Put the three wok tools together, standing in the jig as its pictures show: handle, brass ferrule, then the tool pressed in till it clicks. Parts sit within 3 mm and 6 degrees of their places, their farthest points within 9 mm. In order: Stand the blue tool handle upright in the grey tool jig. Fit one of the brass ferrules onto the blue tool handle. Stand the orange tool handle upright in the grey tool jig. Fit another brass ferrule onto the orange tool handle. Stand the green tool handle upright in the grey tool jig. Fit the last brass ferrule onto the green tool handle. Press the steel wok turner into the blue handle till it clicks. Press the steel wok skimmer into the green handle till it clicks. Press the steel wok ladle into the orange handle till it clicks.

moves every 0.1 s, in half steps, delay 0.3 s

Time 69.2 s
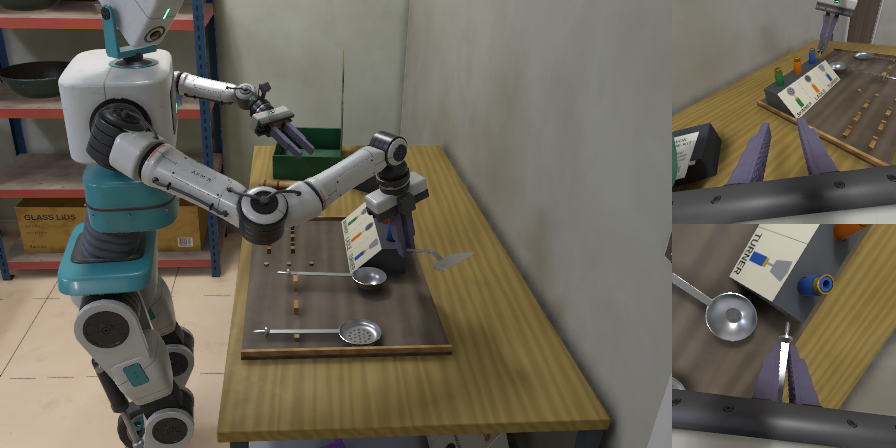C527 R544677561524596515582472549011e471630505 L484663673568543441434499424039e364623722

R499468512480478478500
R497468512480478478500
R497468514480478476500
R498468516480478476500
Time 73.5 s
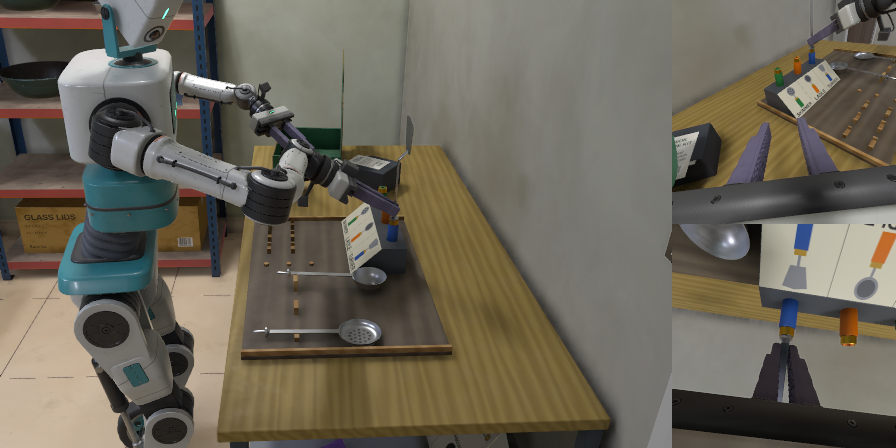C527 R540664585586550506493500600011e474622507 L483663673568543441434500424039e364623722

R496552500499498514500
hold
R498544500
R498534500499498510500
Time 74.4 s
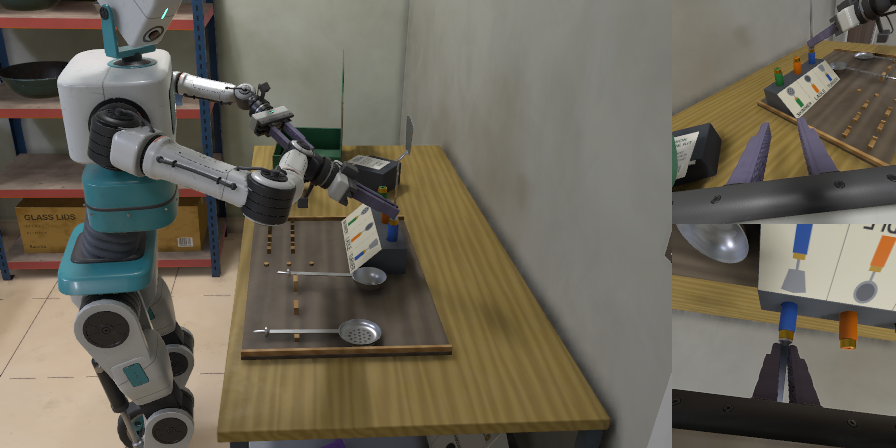C527 R539665585586550506493500600011e474621507 L483663673568543441435500424039e364623722

hold
hold
R500498500
hold
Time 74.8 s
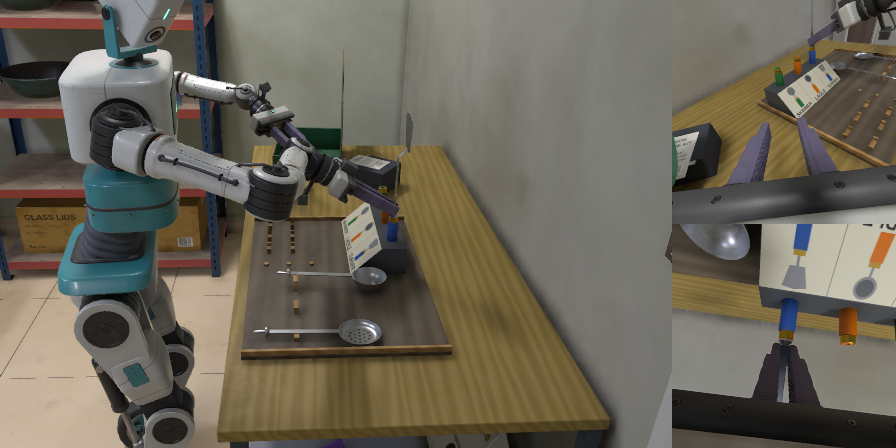C527 R539663585586551506493500600011e474620507 L484663673568543441434500424039e364623723

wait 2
R498504500500500496500e504484502
R498510500501500494500e507472505
R500510500e505478506
R502510500500500498519e505484508
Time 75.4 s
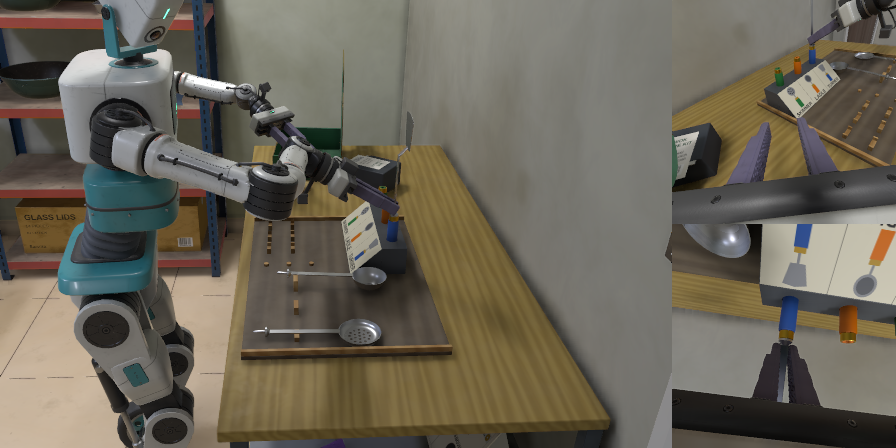C527 R539663585587550506493500600011e475618507 L484663673568543441435500424039e364623722

R502508500
hold
R502504498
hold
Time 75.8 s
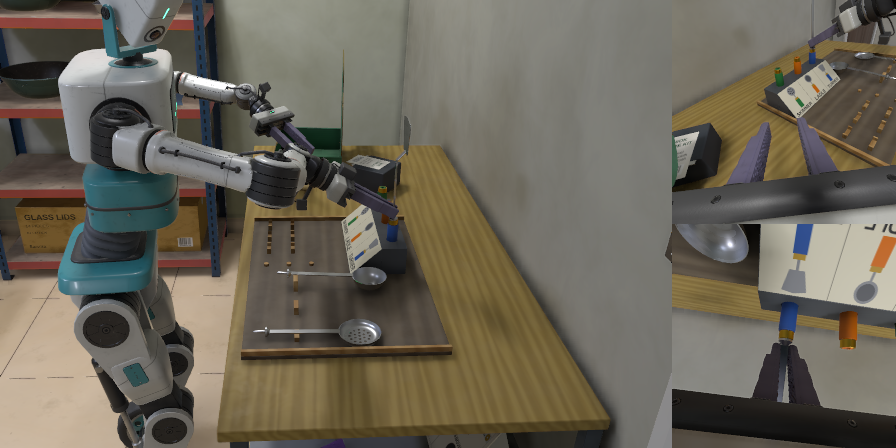C527 R539665585587548506493500600011e475614508 L484663673568543441435500424039e364623722

hold
hold
hold
hold
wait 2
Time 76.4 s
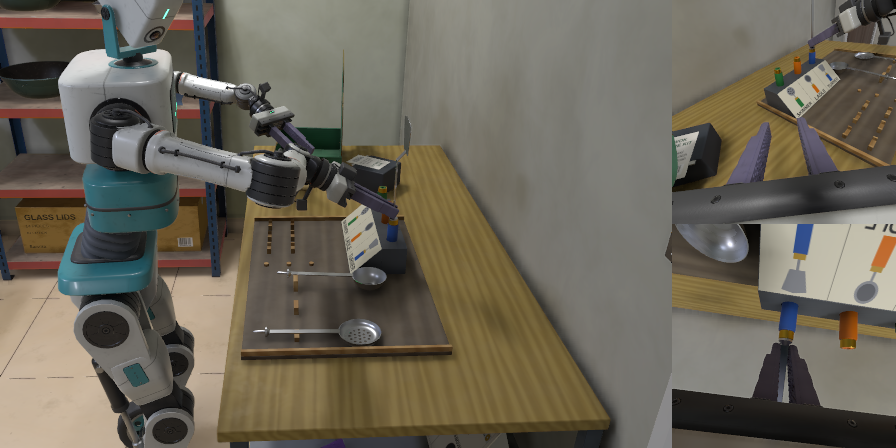C527 R539665585587548506493500600029e475614508 L484663673568543441435500424039e364623722

hold
R490496501
R478488498
R463482493500500504500
R453482486501500510500
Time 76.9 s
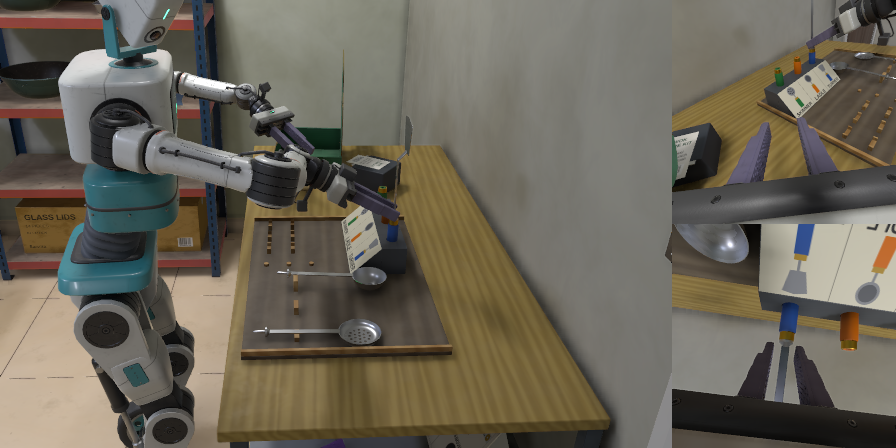C527 R539666585588548506493500600030e475614508 L484663673568543441435500424039e364623722

R451490474500500520500
R454502460499502532500
R453512448497500536500
R454516442498500538500
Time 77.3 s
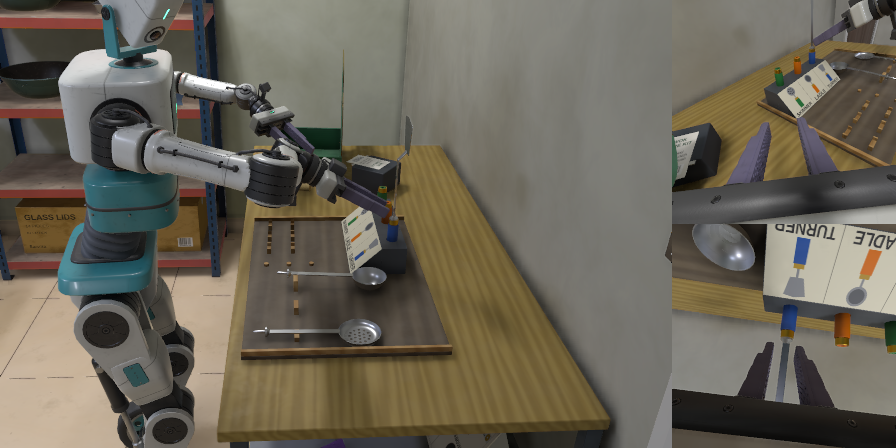C527 R530662582585553506493499600030e474611503 L484663673568543441434499424039e364623722

R456518438498500538500
R456520436498500538500
R455522432498500538500
R457522430499500536500
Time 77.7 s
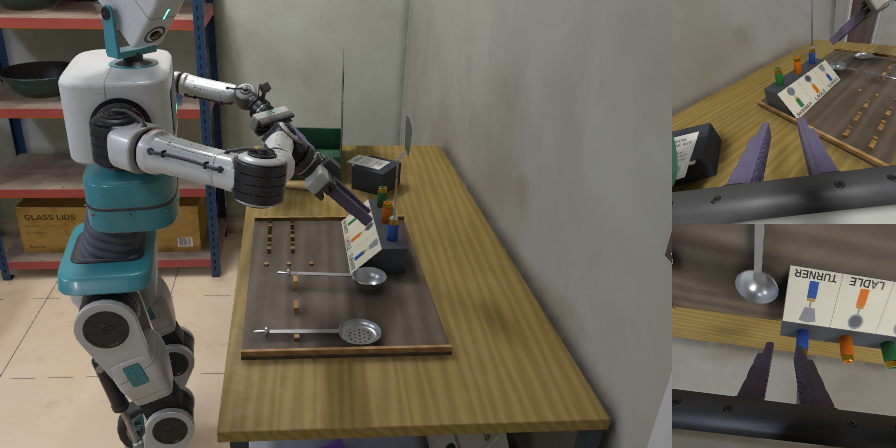C527 R520665570567574505494499600030e469607491 L484663673568543441434500424039e364623722

R457524428499502536500
R457524428498502538500
R459524429498500538500
R459526429497500536500
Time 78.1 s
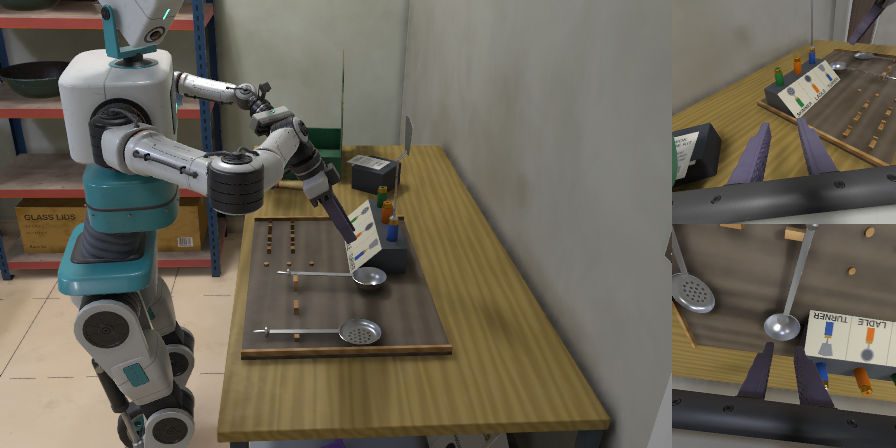C527 R512669557547588504493499600030e462605481 L484663673568543441434499424039e364623722

R457526430497500536500
R459526429497500536500
R461526429498500538500
R459526431498500538500
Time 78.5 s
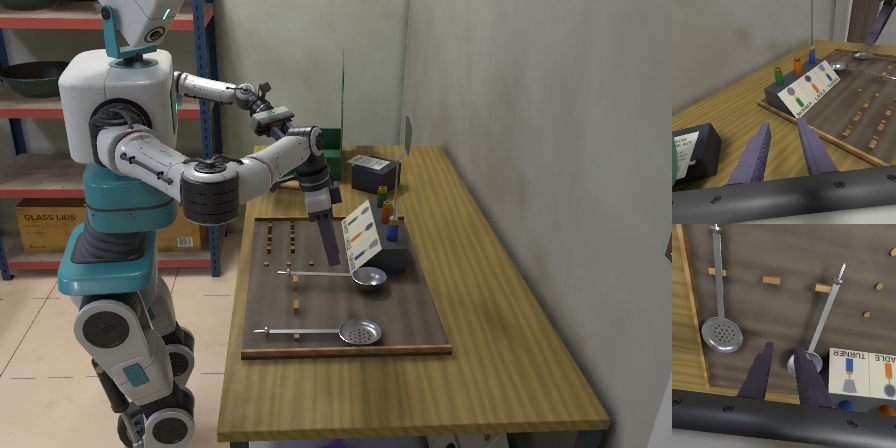C527 R501675539517599503494498600030e452606471 L484663673568543441434499424039e364623722

R462526435497500536500
R462526439497500536500
R465526447497502536500
R468524455497500534500
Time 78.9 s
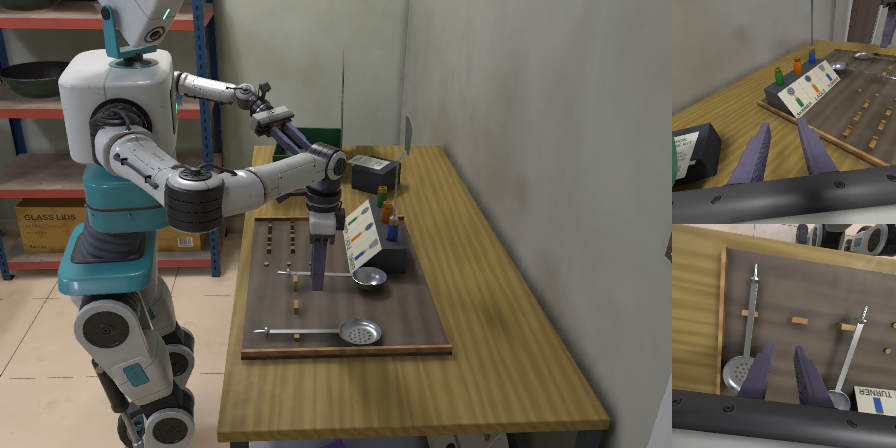C527 R493680525491600502494498600030e449607469 L484663673568543441435500424039e364623722

R473520466497500528500e515504513
R480514480498500522500
R489510491498500516500
R494508497499500510500
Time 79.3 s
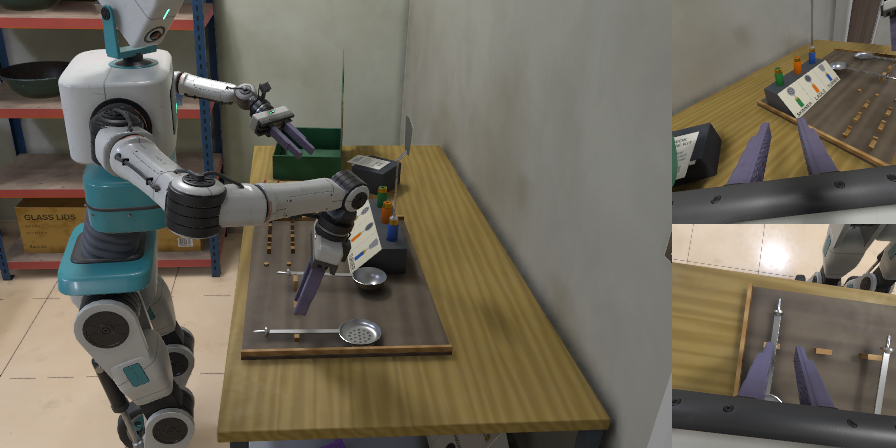C527 R486685513464593501495498600030e450609469 L484663673568543441435500424039e364623722

hold
hold
hold
hold
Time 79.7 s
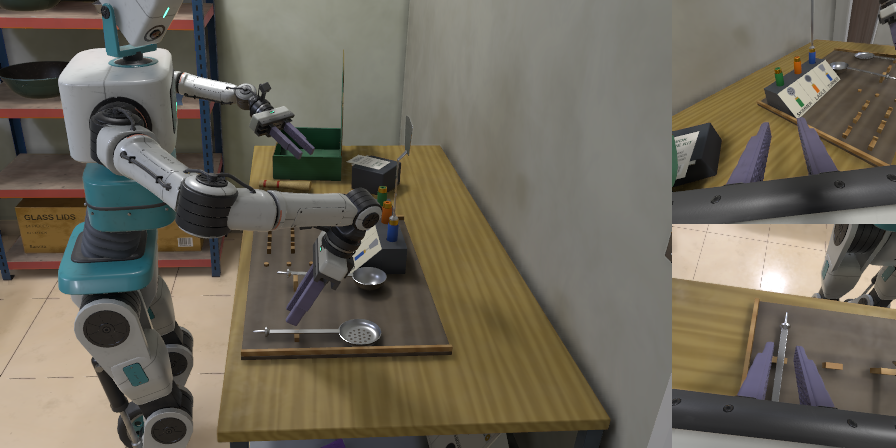C527 R482688510452588500496498600030e453610472 L484663674568543441435499424039e364623722

hold
R494506501498500500500
R488514499
R480524500498500502500
R474532498496500504500
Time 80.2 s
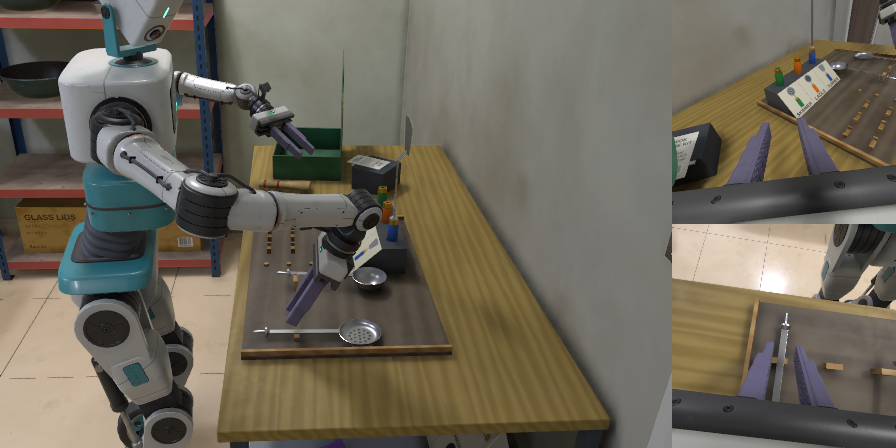C527 R482688510452588500496498600030e453610472 L484663673568543441435500424039e364623722

R476534498
R482530500
R488522499
R494512501
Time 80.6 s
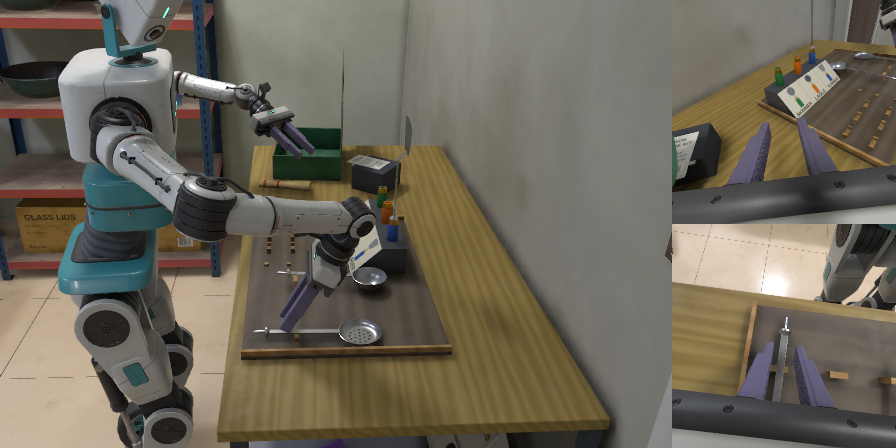C527 R478693510450587498496500600030e452612472 L484663673568543441435500424039e364623722

R498506500
hold
R500500500
R500498500500500500470
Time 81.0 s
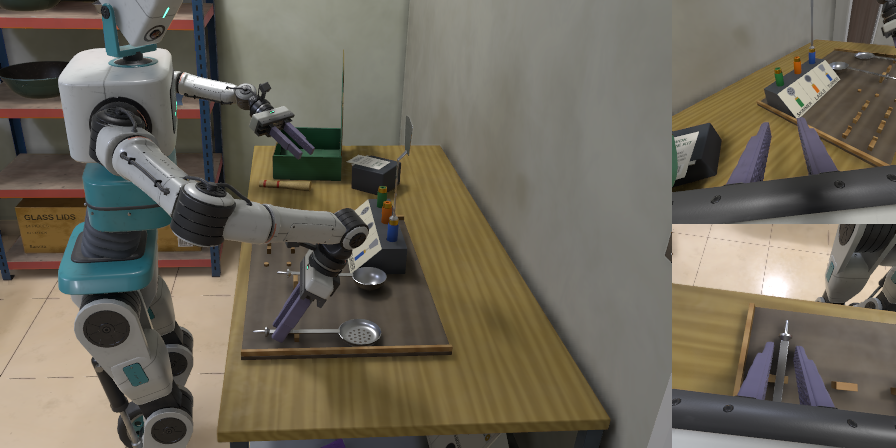C527 R475698510450587497496501600030e451613471 L484663673568543441435500424039e364623722

hold
R500500500
hold
hold
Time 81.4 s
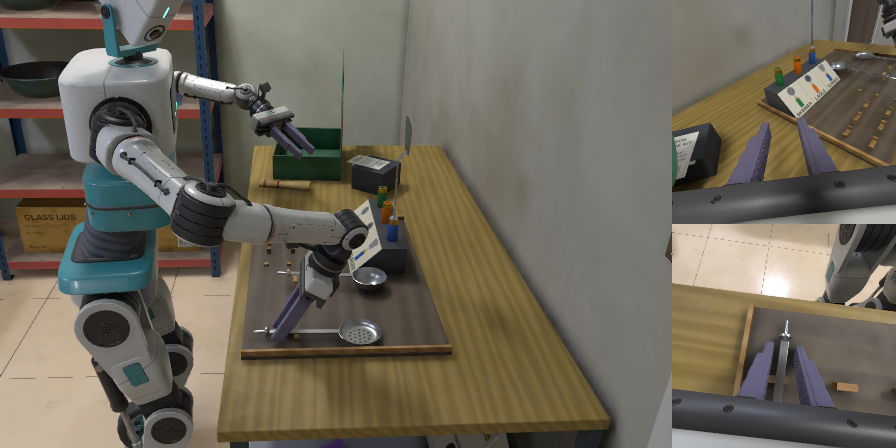C527 R475698510450587497496501600029e451614471 L484663673568543441435500424039e364623722

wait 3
R500490500
R498476502
R497458510500500498500
R496444522499500494500
R494434545501500490500
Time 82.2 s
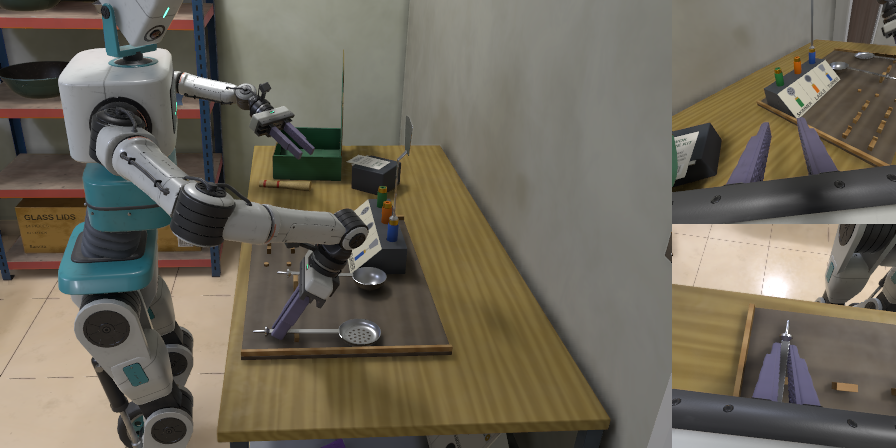C527 R475697510450586497496501600011e451613471 L484663673568543441435500424039e364623722

R494434569502500484500
R498440585502500482500e515474509
R505448592502500480500
R511454595502500478500
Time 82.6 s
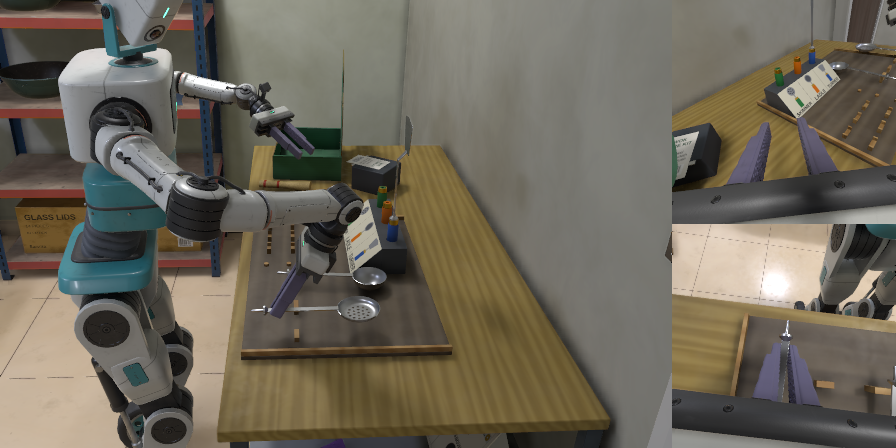C527 R474686516454589497496501600011e450610469 L484663673568543441434500424039e364623722

R517460597502500478500
R523464598502500476500
R529468600504500474500
R535470597504500474500
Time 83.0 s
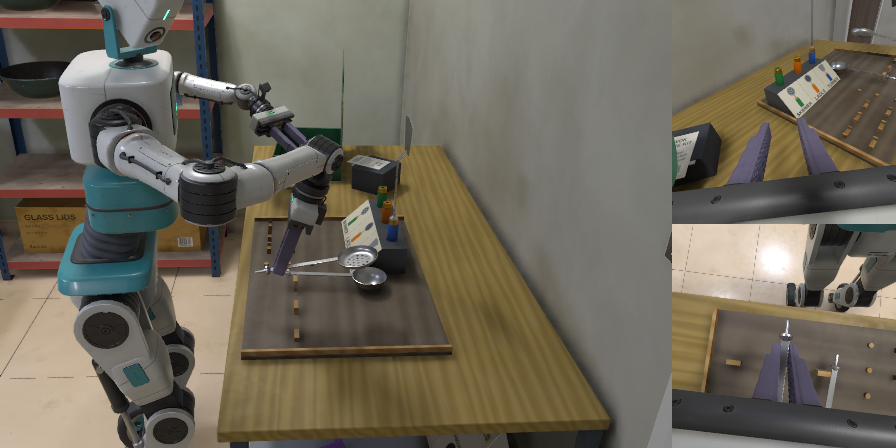C527 R475674536469595498495501600011e455605474 L484663673568543441434500424039e364623723

R539472597503500472500
R543474596503498470500e541474573
R549476594503498470500e535472573
R553478591503500470500
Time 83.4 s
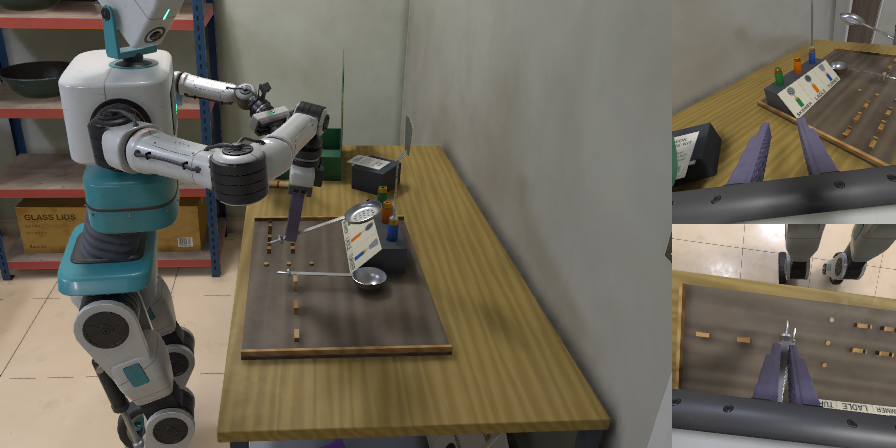C527 R482666560490599499496500600011e468600491 L484663673568543441435500424039e364623723

R555480591503500468500
R559480589503500466500
R560480585503500466500
R562482581503500464500
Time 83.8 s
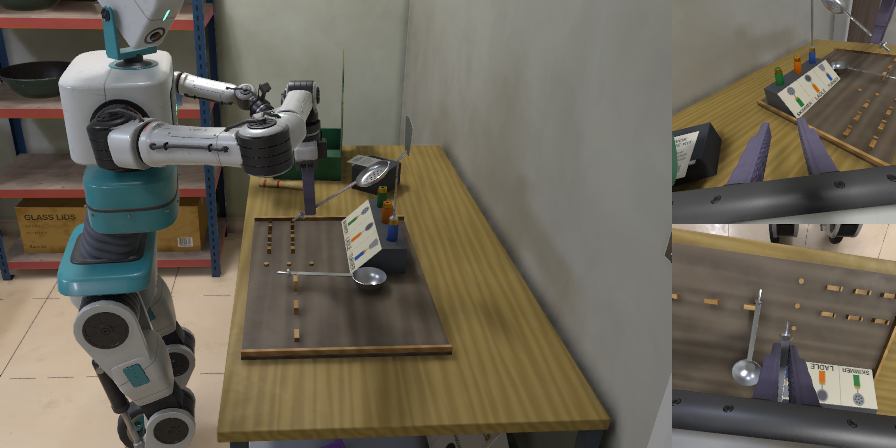C527 R491661579510600501495500600011e474596504 L484663674568543441435500424039e364623723

R564486578503498464500
R563486574505498463500
R565488570504500461500
R564488566502500462500
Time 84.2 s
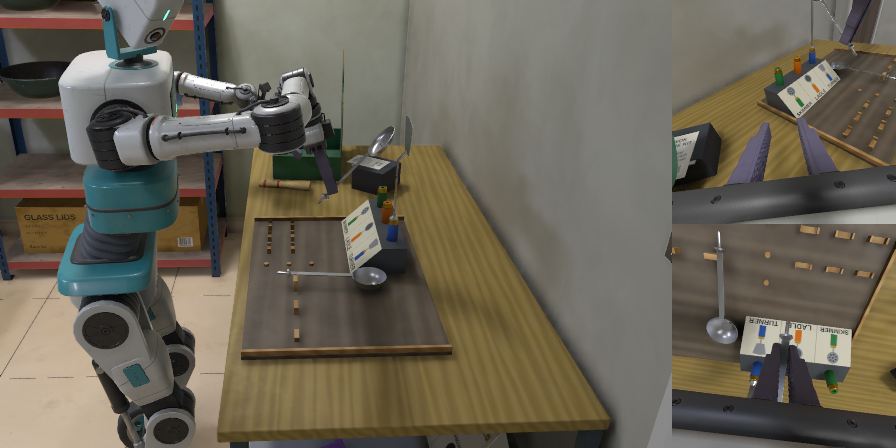C527 R504657598535594502495500600011e478593522 L484663673568543441435500424039e364623723

R562490562502498462500
R560492557502498462500
R557496551502500462500
R552498543503500464500
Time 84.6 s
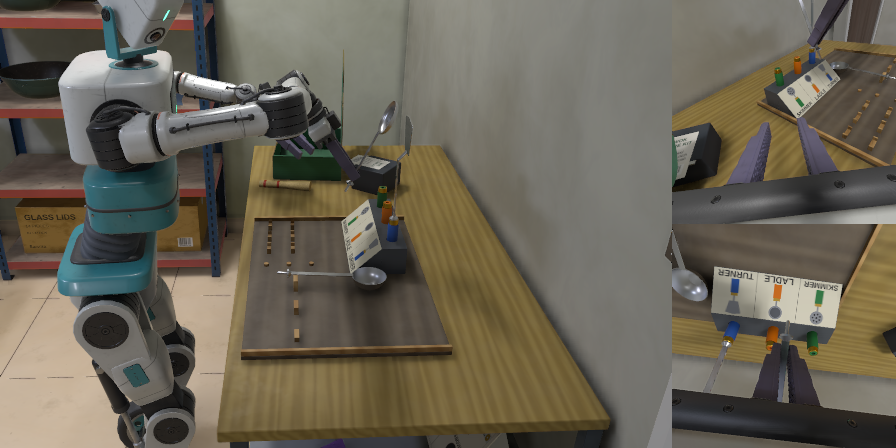C527 R518654615559581504494499600011e478592537 L484663673568543441435500424039e364623723

R545502534503498466500
R534506523501500472500
R521510514500500480500
R511512505
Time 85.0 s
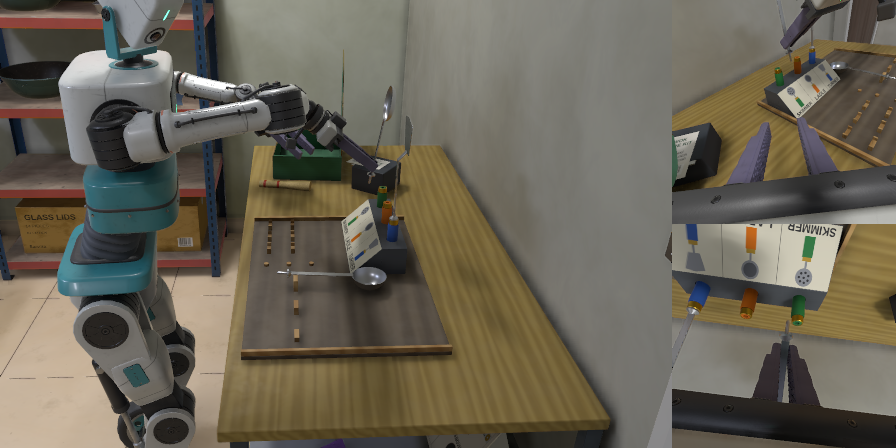C527 R530653627579561506494498600011e476595550 L484663674568543441435500424039e364623723

R504510500
hold
hold
R500500500
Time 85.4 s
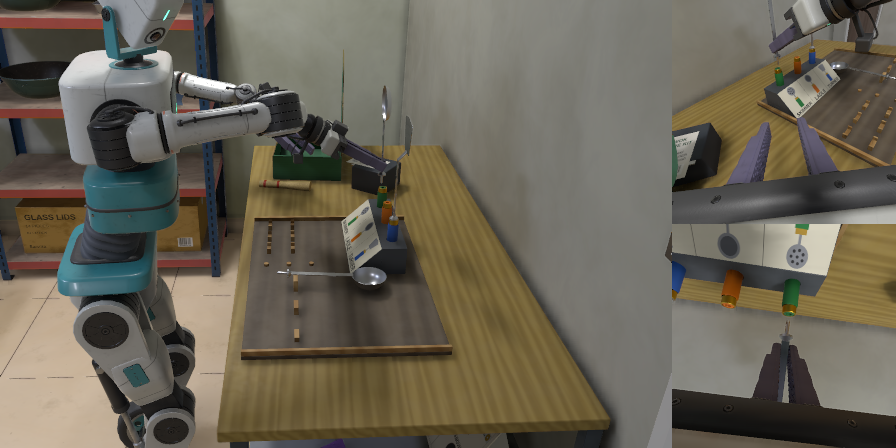C527 R535655631587548507493499600011e475598555 L484663674568543441435499424039e364623723

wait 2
R504504502498502500500
R506510503496502502500
R504512502
R500512500
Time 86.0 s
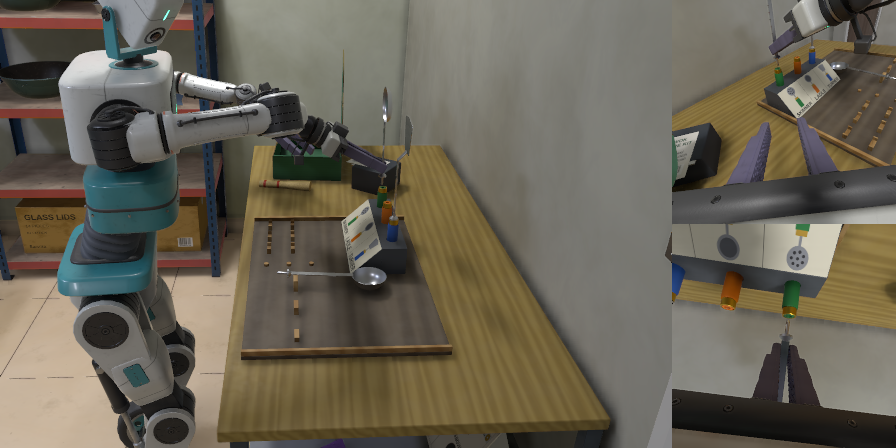C527 R535656631587548507493499600011e475599555 L484663673568543441435500424039e364623723

R500512500
R500512502
hold
R500502500
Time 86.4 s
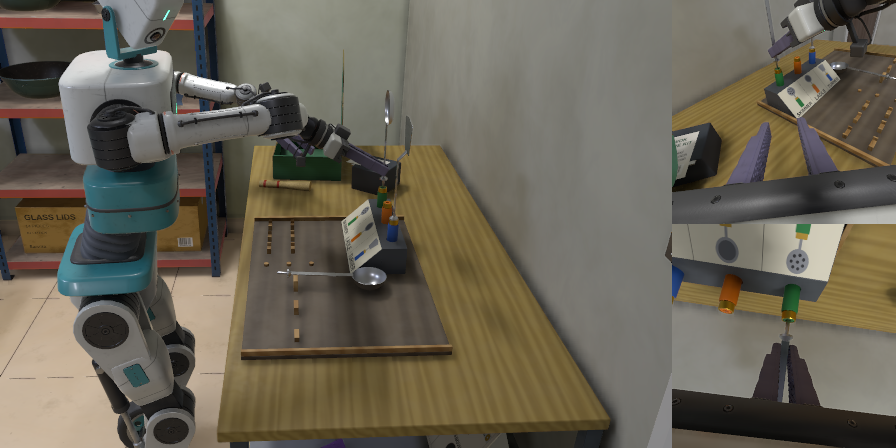C527 R536658631587549505494500600011e474600557 L484663673568543441435500424039e364623723

hold
hold
R500508500
R500516500
R500522500
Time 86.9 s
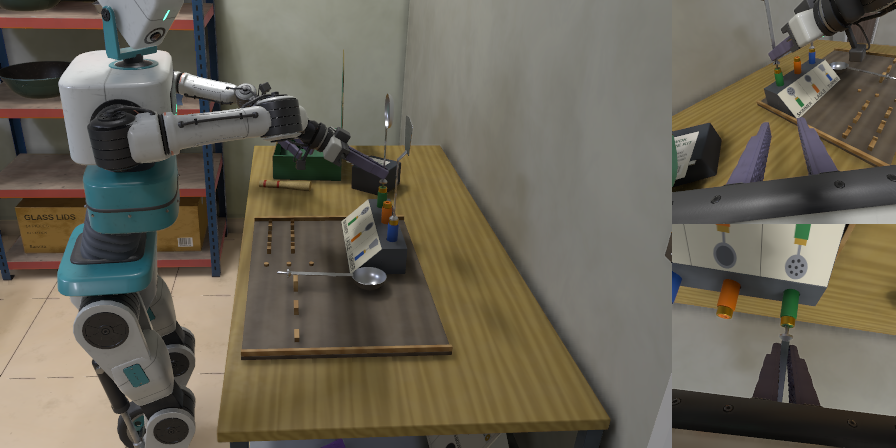C527 R536660631587549505494500600011e474601557 L484663673568543441435500424039e364623723

R500524500500500502500
R500526500501500506500
R498536500501500508500
R498544500499500510500
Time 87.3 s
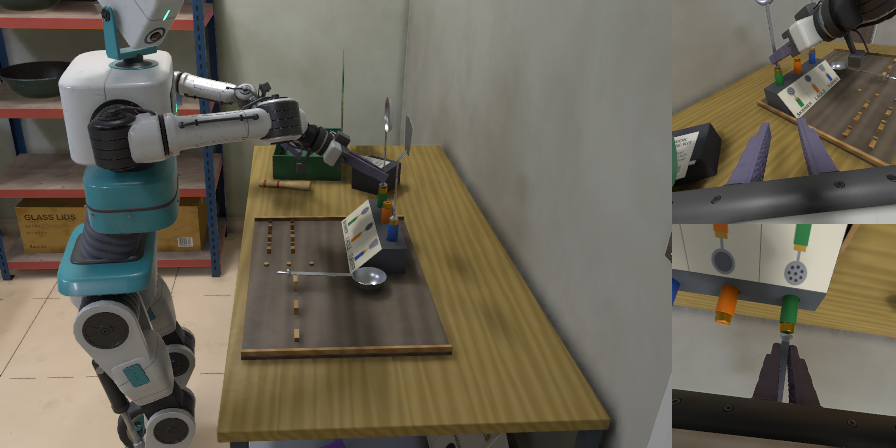C527 R536663631587549505494500600011e474603557 L484663673568543441435500424039e364623723

R498552500499500512500
R496554500
R494550501
hold
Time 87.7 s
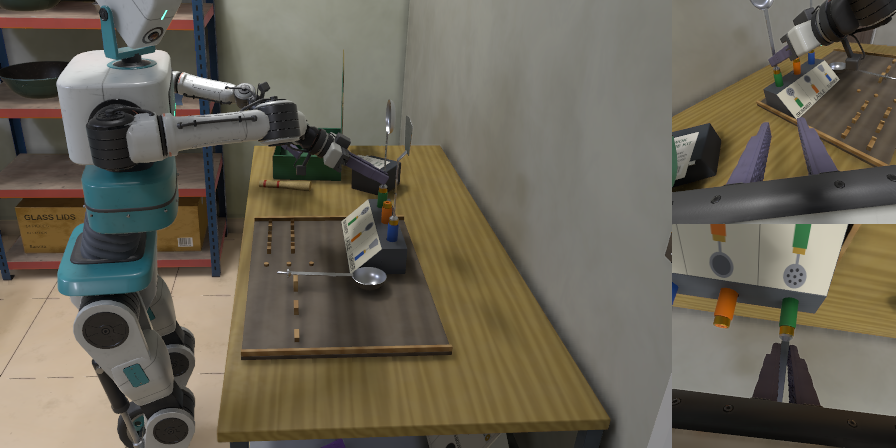C527 R537664631587550505494500600012e474604558 L483663673568542441435500424039e364623723

R496542500
R496532500499500510500
R496520500501500506500
R496506498500498504500
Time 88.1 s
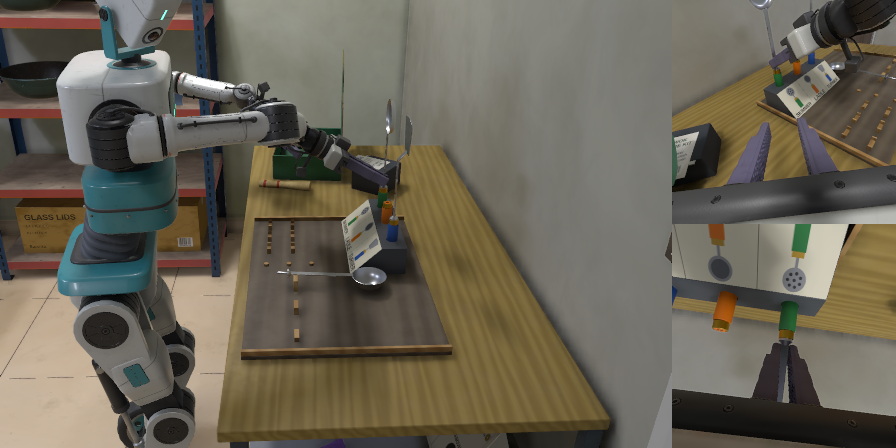C527 R537665631587550505494500600011e474605558 L483663673568542441435500424039e364623723

R498492498500498502500
R498484500500500500500
R500480500
R500488500
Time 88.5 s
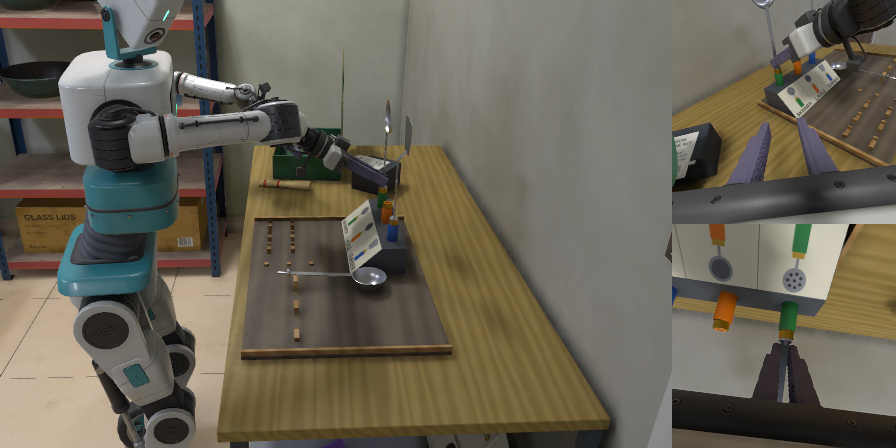C527 R536665631587550505494500600011e474604558 L484663674568543441435500424039e364623723

hold
R500498500
hold
hold
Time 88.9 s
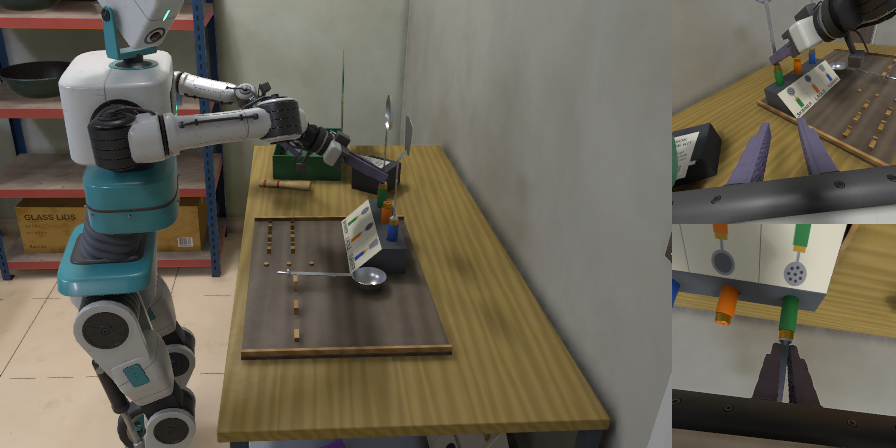C527 R536662631587550505494500600011e474602557 L484663673568543441434499424039e364623723

hold
R500504500500500496500
R500510500501498492500
R500516500
R504514500500500498519
R504508500
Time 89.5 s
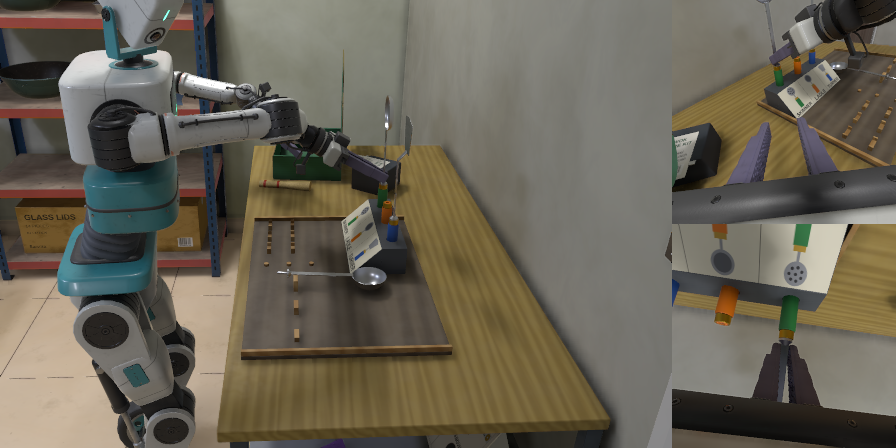C527 R536663631587548505494500600011e474603558 L484663673568543441435499424039e364623723

hold
hold
hold
hold
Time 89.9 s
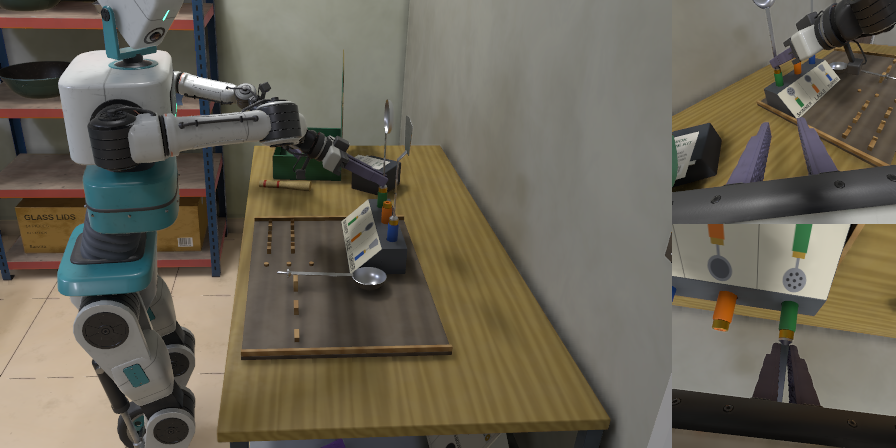C527 R536665631588547506493500600011e474604558 L483663673568543441435500424039e364623723

hold
hold
hold
R490496499
R478490498
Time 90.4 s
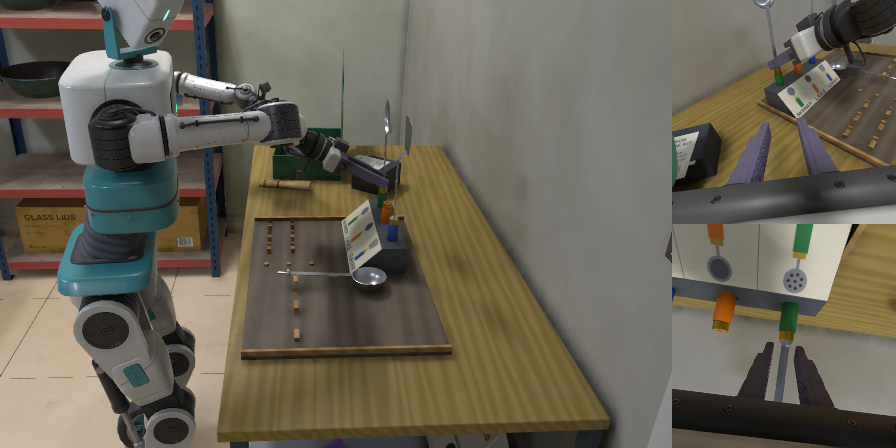C527 R537665631588547506493500600030e474605558 L484663673568543441435500424039e364623723

R467482495
R457480486500500502500
R450488462501502512500
R450500436500502522500
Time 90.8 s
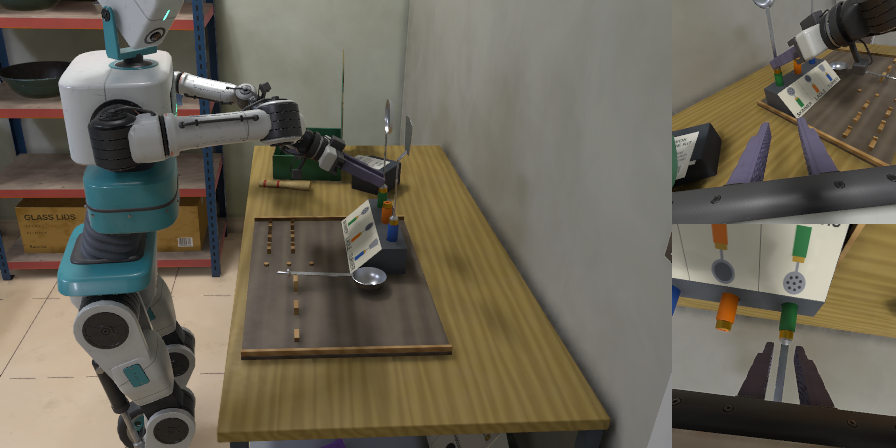C527 R532663631588547506493500600030e474603557 L484663673568543441434500424039e364623723

R456510418499502528500
R462516411499502532500
R466520415499502536500
R468524417499502536500
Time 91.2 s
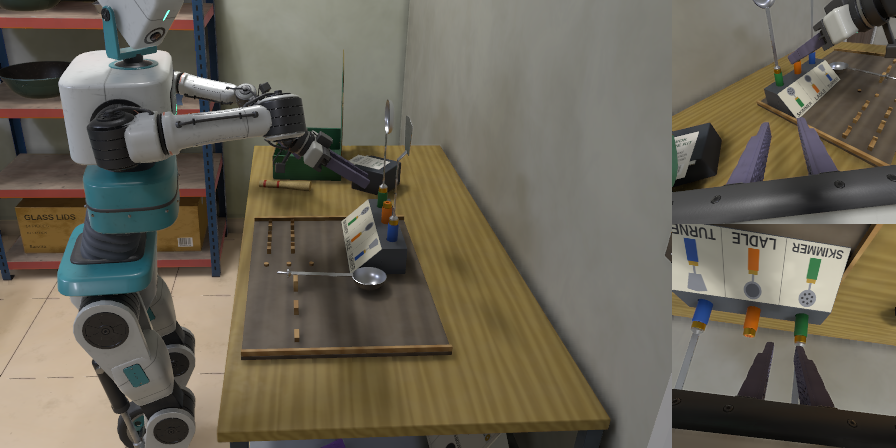C527 R522662621582556506493499600030e477598549 L484663674568543441434499424039e364623723

R472526420499502536500
R473524426499502536500
R474522432500502538500
R476522436500502538500
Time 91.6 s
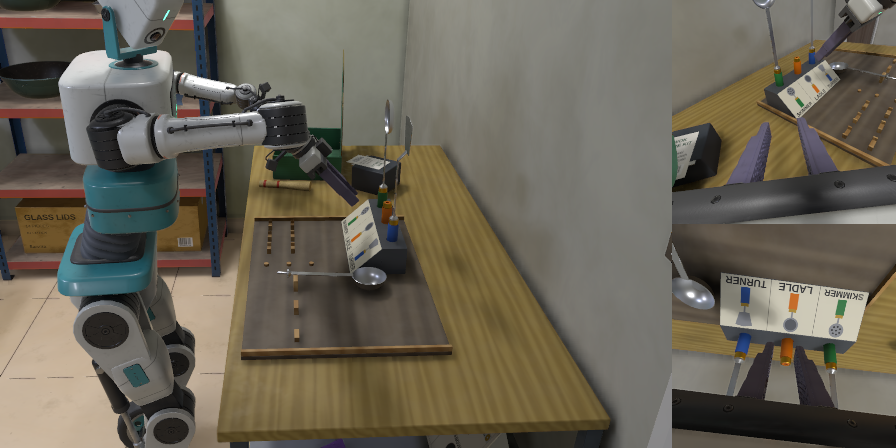C527 R515667602565576505495498600030e479595529 L484663673568543441434499424039e364623723

R478522438499502536500
R478520442499502536500
R479520444499502536500
R477520448499502536500
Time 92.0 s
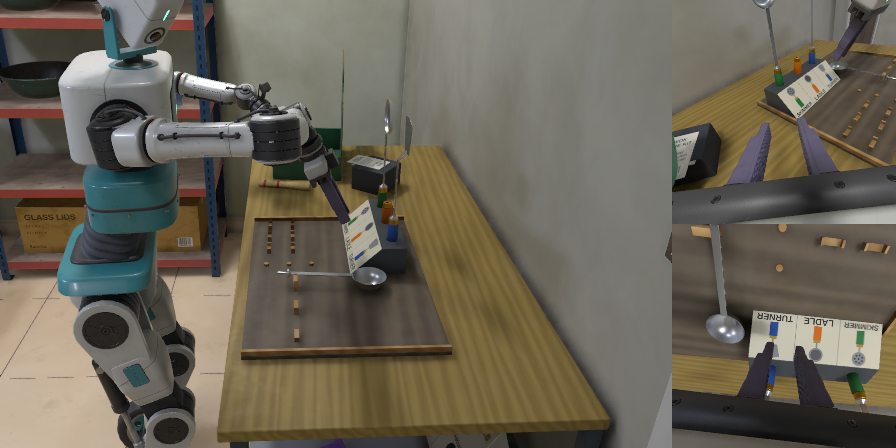C527 R509672587541591504496497600030e476596512 L484663673568543441434499424039e364623723

R477518452499502536500
R480518456499500536500
R480518458499500536500
R480516462497502536500
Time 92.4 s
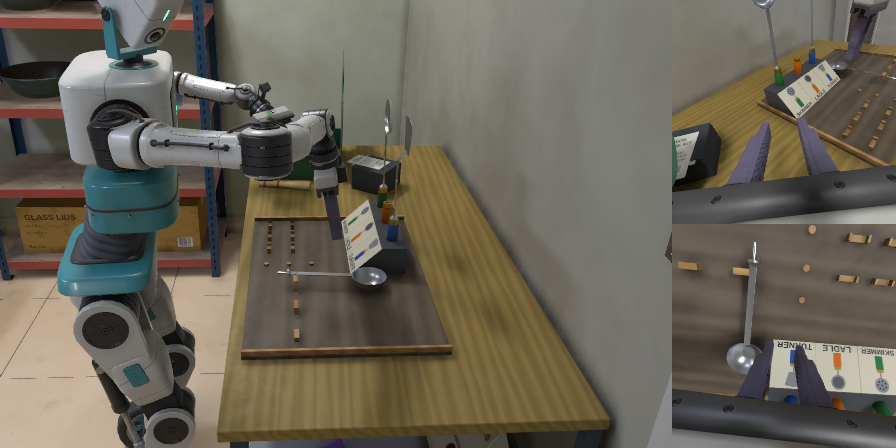C527 R505676574515599503499497600030e473598502 L484663673568543441434500424039e364623723

R481514466497502536500
R481514470499502536500
R482514476499502534500
R482514482499500532500
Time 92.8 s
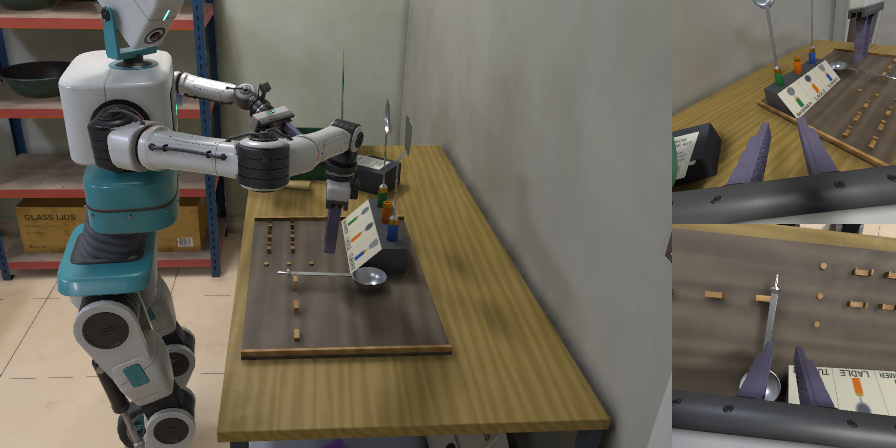C527 R500679565486599503500497600030e473602499 L484663673568543441435500424039e364623723

R485510487499500528500
R489506493500500522500
R494504497499500514500
R496504498499500508500
